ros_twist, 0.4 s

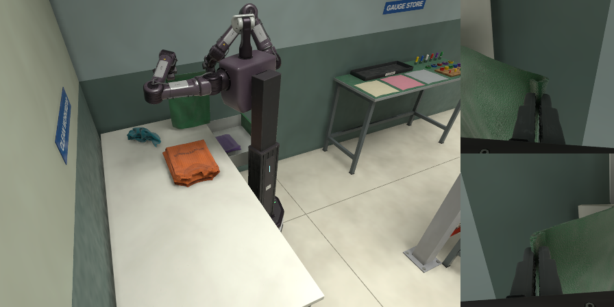R 445 -11 1229, 71 -26 -66, -60 26 -75, 4. L 537 227 1229, 71 -27 -65, 61 -24 76, 4. Base. Camera -1081 1055 1921, 62 -51 -60, -65 -76 -3

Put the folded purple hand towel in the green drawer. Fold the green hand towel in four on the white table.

right_twist: {linear: {x: 0.029, y: -0.078, z: 0.183}, angular: {x: -0.13, y: -0.30, z: 0.19}}
right_gripper: {position: 0.002}
left_twist: {linear: {x: -0.020, y: -0.064, z: 0.181}, angular: {x: -0.12, y: -0.30, z: 0.19}}
left_gripper: {position: 0.002}
cmd_vel: {linear: {x: 0.000, y: 0.000}, angular: {z: 0.000}}
